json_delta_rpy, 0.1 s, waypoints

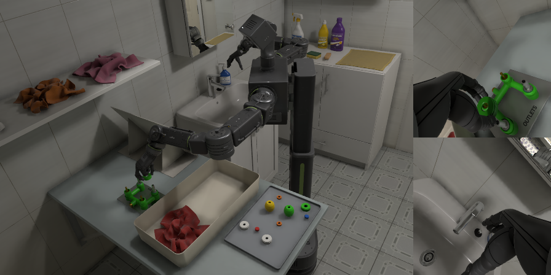R 272 -536 207, 0 0 -100, 90 -43 0, 81, tips 13 -10 103, 18 89 104, 3 90 105, -11 90 102, -24 88 86. L 547 424 137, 0 0 -100, -74 -67 0, 31, tips 13 -17 105, 20 -60 106, 5 -60 105, -9 -35 47, -18 -35 43. Base. Camera -5 1449 1038, 21 -81 -55, -98 -18 -11

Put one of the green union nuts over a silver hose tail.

{"right": {"position": {"x": 0.1, "y": 0.0, "z": 0.0}, "thumb": {"thumb_x": 0.0, "thumb_y": 0.1, "thumb_z": 0.0}}, "left": {"position": {"x": -4.0, "y": 0.6, "z": -10.0}, "rotation": {"roll": 0.1, "pitch": 0.1, "yaw": -0.7}, "grip": 0.20, "thumb": {"thumb_x": 0.7, "thumb_y": -10.6, "thumb_z": -1.8}, "index": {"index_x": -0.8, "index_y": 6.5, "index_z": -1.2}, "middle": {"middle_x": 0.0, "middle_y": 5.4, "middle_z": -1.7}, "ring": {"ring_x": 0.7, "ring_y": 0.7, "ring_z": 0.6}, "little": {"little_x": 0.7, "little_y": 0.9, "little_z": -0.1}}, "base": {"forward": -0.3, "left": 0.4, "turn_left": 0.0}}
